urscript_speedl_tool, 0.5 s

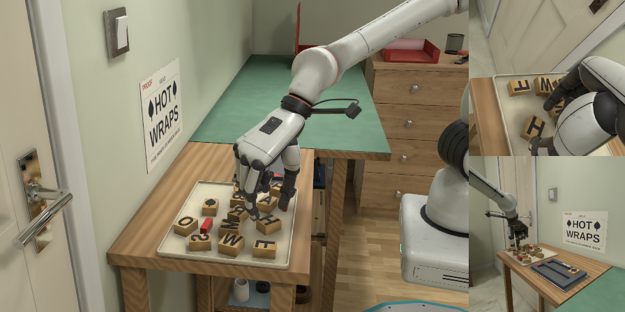R 68 460 814, 0 100 0, -82 1 -57, 30, tips 21 31 177, 22 102 178, 9 62 105, -14 57 94, -31 56 84. Base. Camera 1320, 0 39 92, 100 1 0

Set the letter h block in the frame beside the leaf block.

speedl(in_tool([-0.001, -0.004, 0.047, 0.00, 0.00, 0.02]), a=5)
rq_move(199)
set_thumb([0.000, 0.000, 0.000])
set_index([0.000, 0.000, 0.000])
set_middle([0.000, 0.000, 0.000])
set_ring([0.000, 0.000, 0.000])
set_little([0.000, 0.000, 0.000])
set_base([0.000, 0.000, 0.000])
